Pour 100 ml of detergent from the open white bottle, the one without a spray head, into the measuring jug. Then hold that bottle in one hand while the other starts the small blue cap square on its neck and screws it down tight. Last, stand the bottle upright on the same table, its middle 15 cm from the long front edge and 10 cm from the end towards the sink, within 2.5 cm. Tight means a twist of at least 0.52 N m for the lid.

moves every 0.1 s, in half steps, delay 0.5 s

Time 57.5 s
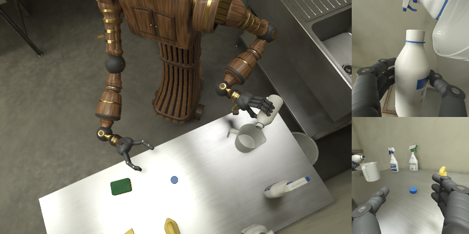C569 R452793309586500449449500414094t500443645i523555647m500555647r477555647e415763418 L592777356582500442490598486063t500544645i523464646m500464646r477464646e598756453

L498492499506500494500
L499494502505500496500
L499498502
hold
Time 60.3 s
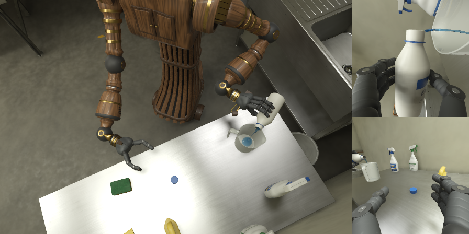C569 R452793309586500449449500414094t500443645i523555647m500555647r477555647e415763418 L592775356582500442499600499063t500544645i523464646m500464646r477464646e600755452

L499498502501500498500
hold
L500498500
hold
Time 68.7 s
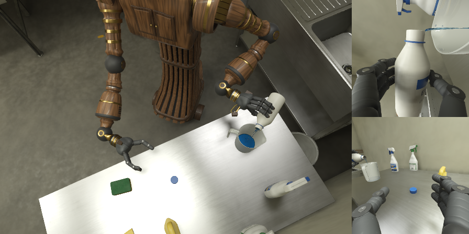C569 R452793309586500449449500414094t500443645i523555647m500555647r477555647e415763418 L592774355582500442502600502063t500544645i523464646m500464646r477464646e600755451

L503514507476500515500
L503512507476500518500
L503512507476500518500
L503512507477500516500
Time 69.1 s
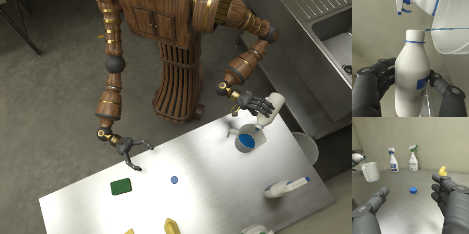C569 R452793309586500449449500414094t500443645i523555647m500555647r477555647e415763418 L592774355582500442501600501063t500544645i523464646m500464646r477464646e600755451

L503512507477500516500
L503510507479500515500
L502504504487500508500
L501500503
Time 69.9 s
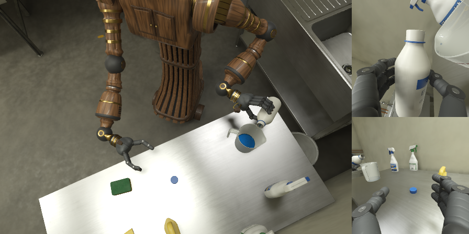C569 R452793309586500449449500414094t500443645i523555647m500555647r477555647e415763418 L593780358582500442477592467063t500544645i523464646m500464646r477464646e597756455

hold
hold
hold
hold
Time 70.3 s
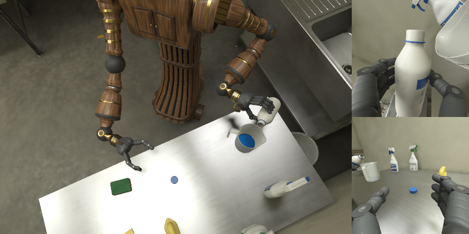C569 R452793309586500449449500414094t500443645i523555647m500555647r477555647e415763418 L593780358582500442476591466063t500544645i523464646m500464646r477464646e598756455

hold
hold
hold
hold
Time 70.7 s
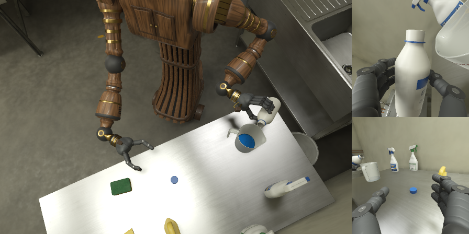C569 R452793309586500449449500414094t500443645i523555647m500555647r477555647e415763418 L593780358582500442476591466063t500544645i523464646m500464646r477464646e598756455

hold
hold
hold
hold
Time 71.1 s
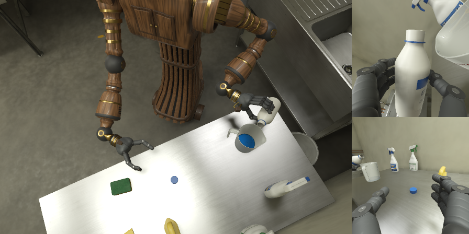C569 R452793309586500449449500414094t500443645i523555647m500555647r477555647e415763418 L593780358582500442476591466063t500544645i523464646m500464646r477464646e598756455

hold
hold
hold
hold
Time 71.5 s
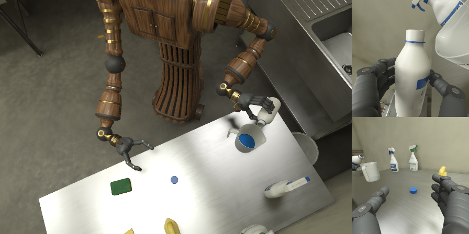C569 R452793309586500449449500414094t500443645i523555647m500555647r477555647e415763418 L593780358582500442476591466063t500544645i523464646m500464646r477464646e598756455

hold
hold
hold
hold
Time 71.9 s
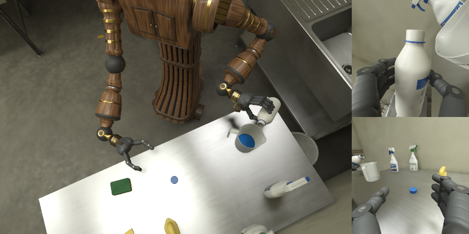C569 R452793309586500449449500414094t500443645i523555647m500555647r477555647e415763418 L593780358582500442476591466063t500544645i523464646m500464646r477464646e598756455

hold
hold
hold
hold
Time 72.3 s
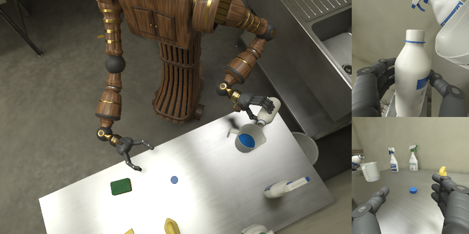C569 R452793309586500449449500414094t500443645i523555647m500555647r477555647e415763418 L593780358582500442476591466063t500544645i523464646m500464646r477464646e598756455

hold
hold
hold
hold
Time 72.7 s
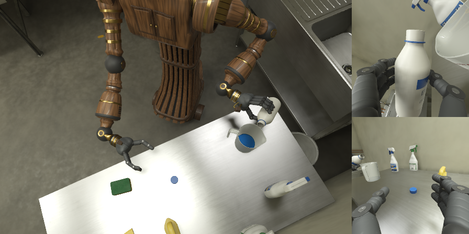C569 R452793309586500449449500414094t500443645i523555647m500555647r477555647e415763418 L593780358582500442476591466063t500544645i523464646m500464646r477464646e598756455

hold
hold
hold
hold
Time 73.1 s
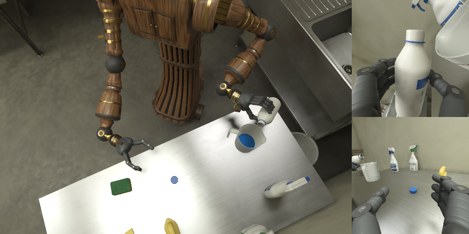C569 R452793309586500449449500414094t500443645i523555647m500555647r477555647e415763418 L593780358582500442476591466063t500544645i523464646m500464646r477464646e598756455

hold
hold
hold
hold
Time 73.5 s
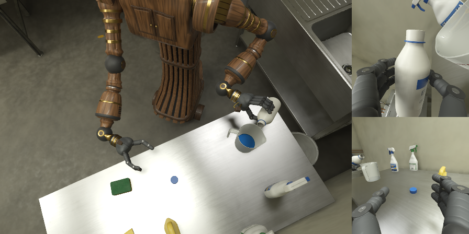C569 R452793309586500449449500414094t500443645i523555647m500555647r477555647e415763418 L593780358582500442476591466063t500544645i523464646m500464646r477464646e598756455

hold
hold
hold
hold
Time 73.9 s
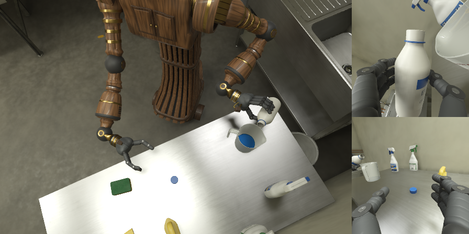C569 R452793309586500449449500414094t500443645i523555647m500555647r477555647e415763418 L593780358582500442476591466063t500544645i523464646m500464646r477464646e598756455

hold
hold
hold
hold
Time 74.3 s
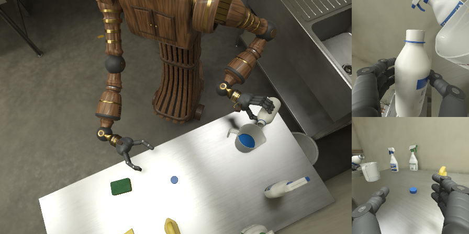C569 R452793309586500449449500414094t500443645i523555647m500555647r477555647e415763418 L593780358582500442476591466063t500544645i523464646m500464646r477464646e598756455

hold
hold
hold
hold
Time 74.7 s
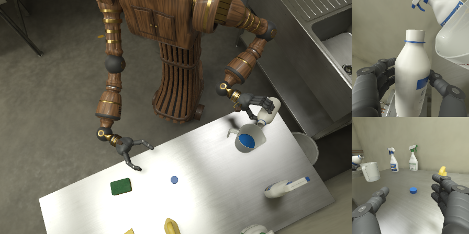C569 R452793309586500449449500414094t500443645i523555647m500555647r477555647e415763418 L593780358582500442476591466063t500544645i523464646m500464646r477464646e598756455

hold
hold
hold
hold
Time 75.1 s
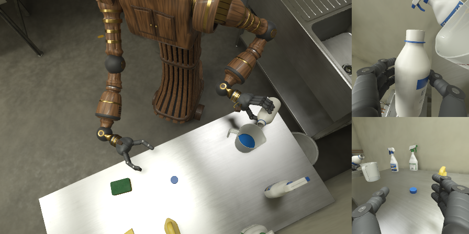C569 R452793309586500449449500414094t500443645i523555647m500555647r477555647e415763418 L593780358582500442476591466063t500544645i523464646m500464646r477464646e598756455

hold
hold
hold
L497494498510500492500
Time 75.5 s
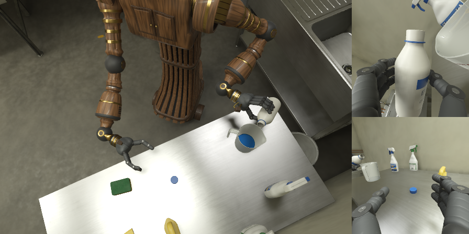C569 R452793309586500449449500414094t500443645i523555647m500555647r477555647e415763418 L593780358582500442476591466063t500544645i523464646m500464646r477464646e598756455

L496488495521500485500
L496484495525500483500
L496484495526500481500
L495486497526500481500
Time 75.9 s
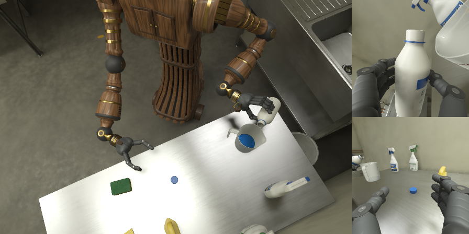C569 R452793309586500449449500414094t500443645i523555647m500555647r477555647e415763418 L593780358582500442476591466063t500544645i523464646m500464646r477464646e598756455

L495484497524500482500
L496482495524500482500
L496482495524500482500
L497488498515500488500
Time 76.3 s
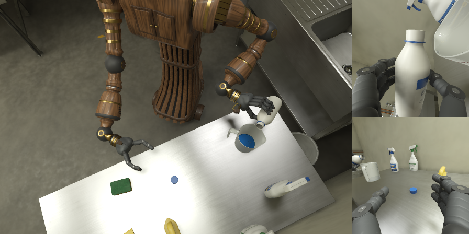C569 R452793309586500449449500414094t500443645i523555647m500555647r477555647e415763418 L593778357582500442486597481063t500544645i523464646m500464646r477464646e599756453

hold
hold
hold
hold
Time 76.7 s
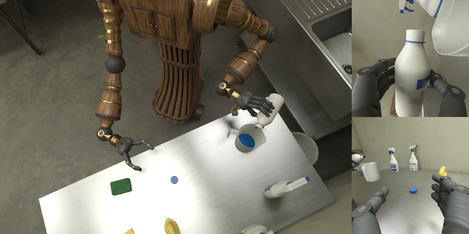C569 R452793309586500449449500414094t500443645i523555647m500555647r477555647e415763418 L592775355582500442500600499063t500544645i523464646m500464646r477464646e600755451

L500498500
hold
hold
hold
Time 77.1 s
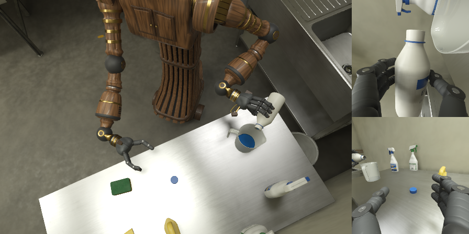C569 R452793309586500449449500414094t500443645i523555647m500555647r477555647e415763418 L591774355582499442503600504063t500544645i523464646m500464646r477464646e600755451

hold
hold
L500498500502500501500
hold
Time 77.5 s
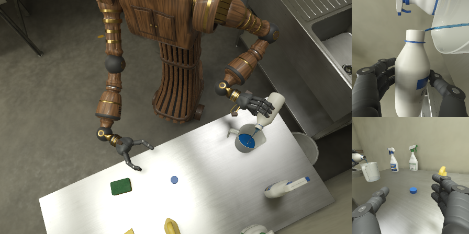C569 R452793309586500449449500414094t500443645i523555647m500555647r477555647e415763418 L592774355582499442503600504063t500544645i523464646m500464646r477464646e600755451

L499496502501500498500
hold
L499498502501500498500
hold
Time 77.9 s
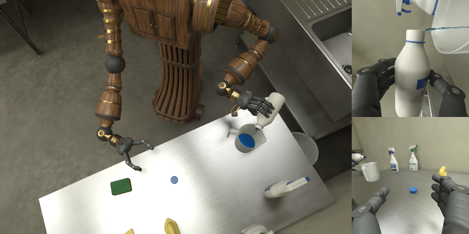C569 R452793309586500449449500414094t500443645i523555647m500555647r477555647e415763418 L592774355582500442503600504063t500544645i523464646m500464646r477464646e600755451

hold
hold
hold
hold
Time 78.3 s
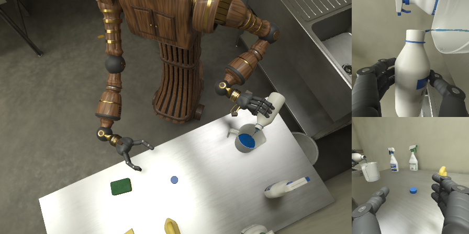C569 R452793309586500449449500414094t500443645i523555647m500555647r477555647e415763418 L591773355582500442504600505063t500544645i523464646m500464646r477464646e600755451

hold
hold
hold
hold
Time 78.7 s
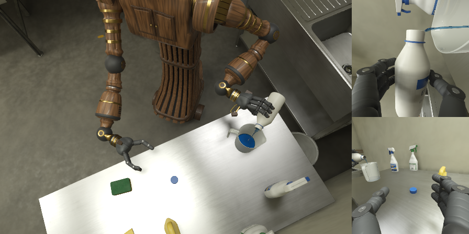C569 R452793309586500449449500414094t500443645i523555647m500555647r477555647e415763418 L591773355582500442504600505063t500544645i523464646m500464646r477464646e600755451

L502506504490500508500
L504514505480500516500
L503516507477500516500
L503514507476500515500
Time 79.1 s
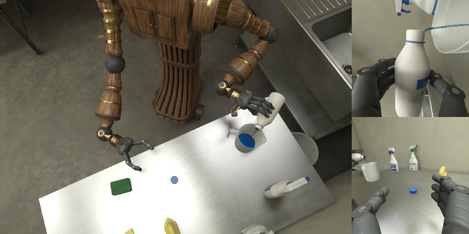C569 R452793309586500449449500414094t500443645i523555647m500555647r477555647e415763418 L591773355582500442504600505063t500544645i523464646m500464646r477464646e600755451

L503512507475500517500
L503512507476500518500
L506510506477500516500
L506510506479500515500
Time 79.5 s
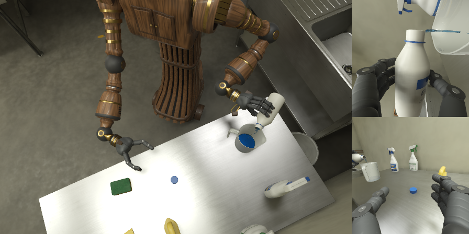C569 R452793309586500449449500414094t500443645i523555647m500555647r477555647e415763418 L592775356582500442496600495063t500544645i523464646m500464646r477464646e599756453

L502506504487500508500
L499500502496500502500
hold
hold
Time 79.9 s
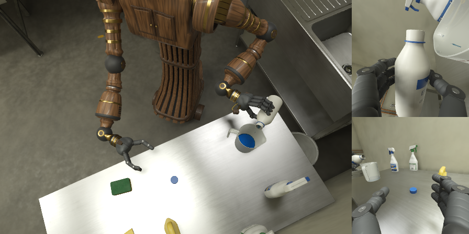C569 R452793309586500449449500414094t500443645i523555647m500555647r477555647e415763418 L593779357582500442483596477063t500544645i523464646m500464646r477464646e598756455

hold
hold
hold
hold
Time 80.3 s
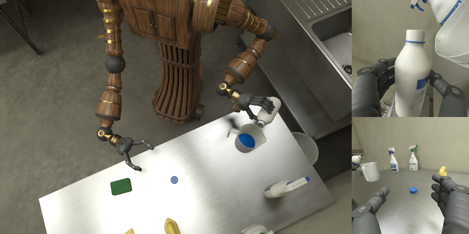C569 R452793309586500449449500414094t500443645i523555647m500555647r477555647e415763418 L593780358582500442478592469063t500544645i523464646m500464646r477464646e597757455

hold
hold
hold
hold
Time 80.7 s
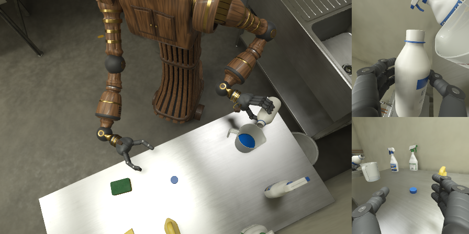C569 R452793309586500449449500414094t500443645i523555647m500555647r477555647e415763418 L593780357582500442478592469063t500544645i523464646m500464646r477464646e597757455

hold
hold
hold
hold
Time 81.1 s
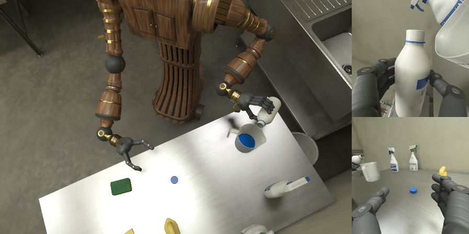C569 R452793309586500449449500414094t500443645i523555647m500555647r477555647e415763418 L593780357582500442478593469063t500544645i523464646m500464646r477464646e597757455

hold
hold
hold
hold
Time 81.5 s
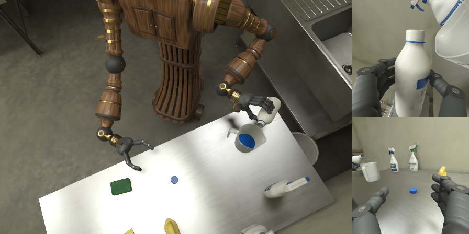C569 R452793309586500449449500414094t500443645i523555647m500555647r477555647e415763418 L593780357582500442478593469063t500544645i523464646m500464646r477464646e597757455

hold
hold
hold
hold
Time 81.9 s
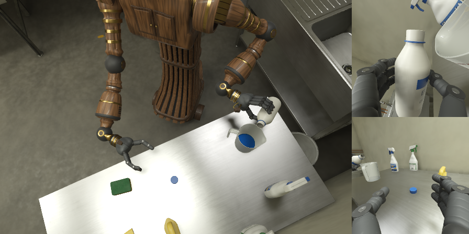C569 R452793309586500449449500414094t500443645i523555647m500555647r477555647e415763418 L593780357582500442478593469063t500544645i523464646m500464646r477464646e597757455

hold
L502504504491500506500
L505510508482500512500
L508514513474500519500
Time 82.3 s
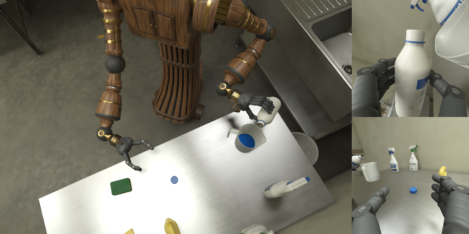C569 R452793309586500449449500414094t500443645i523555647m500555647r477555647e415763418 L593780357582500442478593469063t500544645i523464646m500464646r477464646e597757455

L511518517468500524500
L513518520464500527500
L512514522462500525500
L503508521464504527500
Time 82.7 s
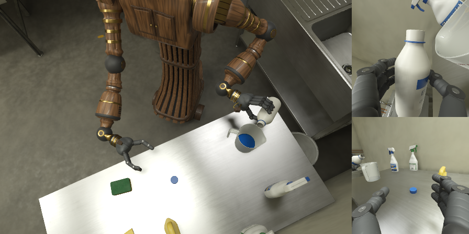C569 R452793309586500449449500414094t500443645i523555647m500555647r477555647e415763418 L593780358582500442475590464063t500544645i523464646m500464646r477464646e597757456

L487502520466510530500
L463494517472516532500
L443488511479524532500
L430484505484528532500
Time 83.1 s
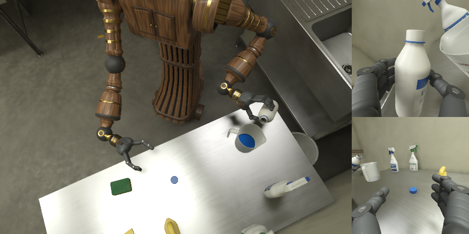C569 R452793309586500449449500414094t500443645i523555647m500555647r477555647e415763418 L596785362582500442458569441063t500544645i523464646m500464646r477464646e598755459

L423482498484530532500
L418482490487534532500
L415480483489536528500
L410482477490538527500
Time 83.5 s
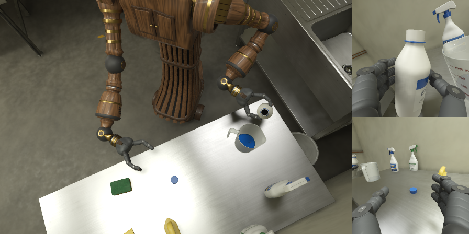C569 R452793309586500449449500414094t500443645i523555647m500555647r477555647e415763418 L591785365575504434440546434063t500544645i523464646m500464646r477464646e599751466

L407484471491540525500
L405486467492542523500
L402490463493544522500
L399496458494546517500
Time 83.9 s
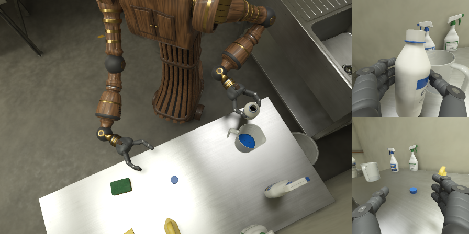C569 R452793309586500449449500414094t500443645i523555647m500555647r477555647e415763418 L573781364555512418417521448063t500544645i523464646m500464646r477464646e595751474

L399502454491546513500
L398506451492548509500
L400508449493548507500
L402512446491548506500
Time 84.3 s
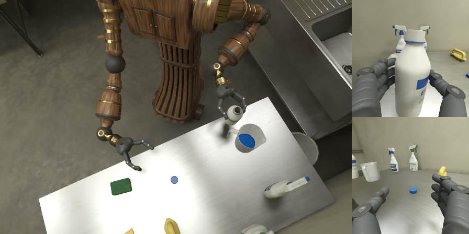C569 R452793309586500449449500414094t500443645i523555647m500555647r477555647e415763418 L552778357526514405404501474063t500544645i523464646m500464646r477464646e591754477

L405514441492548505500
L410514440492548502500
L419512438490546501500
L420512432491546499500
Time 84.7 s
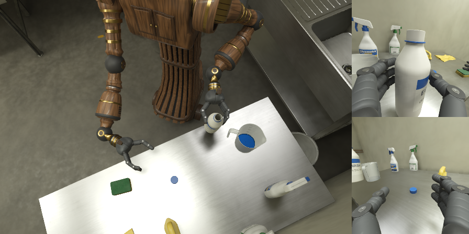C569 R452793309586500449449500414094t500443645i523555647m500555647r477555647e415763418 L526779345487508401401490512063t500544645i523464646m500464646r477464646e583764472

L420508424489548498500
L427504417491548496500
L433496412491548496500
L441484411491546496500
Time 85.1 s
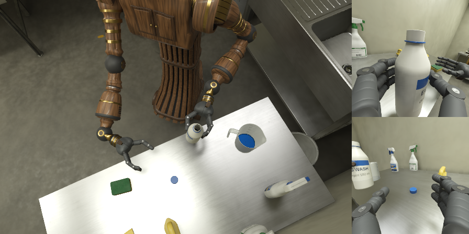C569 R452793309586500449449500414094t500443645i523555647m500555647r477555647e415763418 L508782334457502410410489542063t500544645i523464646m500464646r477464646e575774458

L446474410493546496500
L446468422498544492500
L440464438500540488500
L436474473502528489500
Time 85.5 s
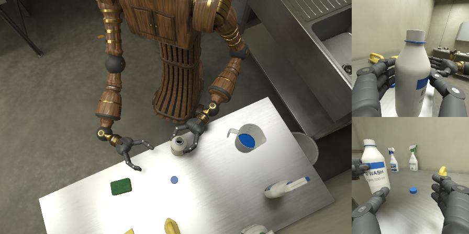C569 R452793309586500449449500414094t500443645i523555647m500555647r477555647e415763418 L490783318429496430430494571063t500544645i523464646m500464646r477464646e565781433

L434486514
L436494537
L438494541
L440496537
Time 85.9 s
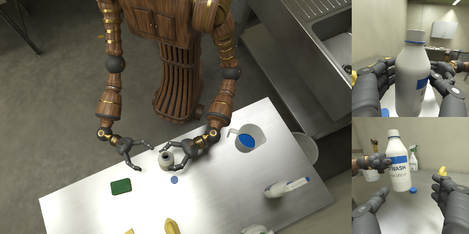C569 R452793309586500449449500414094t500443645i523555647m500555647r477555647e415763418 L475777299408498461461500592063t500544645i523464646m500464646r477464646e552779405

Rt500502500i500499500m500499500r500499500 L442500534
Rt500506500i500496500m500496500r500496500 L448500528
Rt500505500 L457498527
Rt500504500i500496500m500496500r500496500 L463496524
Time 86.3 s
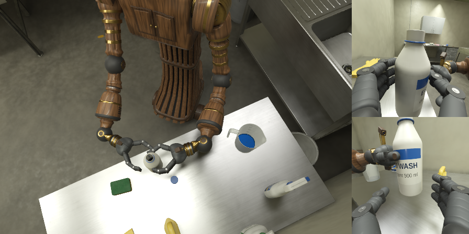C569 R452793309586500449449500414094t500443645i523555647m500555647r477555647e415763418 L460775305406500466466500594063t500544645i523464646m500464646r477464646e541781406

Ri500496500m500496500r500496500 L467498521
Rt500502500i500496500m500496500r500496500 L479498515
Rt500502500i500496500m500496500r500496500
Rt500503500i500496500m500496500r500496500
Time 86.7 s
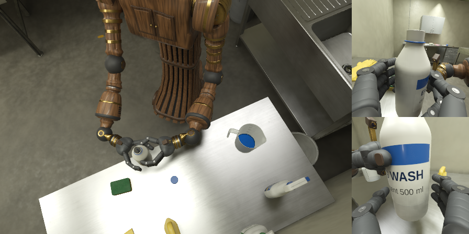C569 R452793309586500449449500414089t500446645i523553647m500553647r477553647e415763418 L450776310406500466466500594063t500544645i523464646m500464646r477464646e532784412

Rt500503500i500496500m500496500r500496500
Rt500504500i500495500m500495500r500495500
Rt500504500i500495500m500495500r500495500
Rt500504500i500495500m500495500r500495500
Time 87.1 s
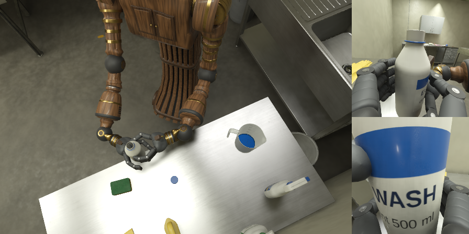C569 R452793309586500449449500414082t500449645i523548647m500548647r477548647e415763418 L444775314406500466466500594063t500544645i523464646m500464646r477464646e528785414

Rt500504500i500495500m500495500r500495500
Ri500495500m500495500r500495500
Rt500505500i500495500m500495500r500495500
Rt500505500i500495500m500495500r500495500
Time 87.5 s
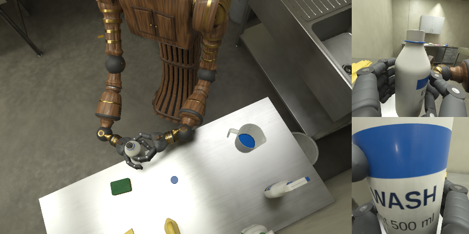C569 R452793309586500449449500414074t500452645i523544647m500544647r477544647e415763418 L444775314406500466466500594063t500544645i523464646m500464646r477464646e528785414

Rt500505500i500495500m500495500r500495500
Rt500505500i500495500m500495500r500495500
Rt500505500i500495500m500495500r500495500
Rt500505500i500495500m500495500r500495500
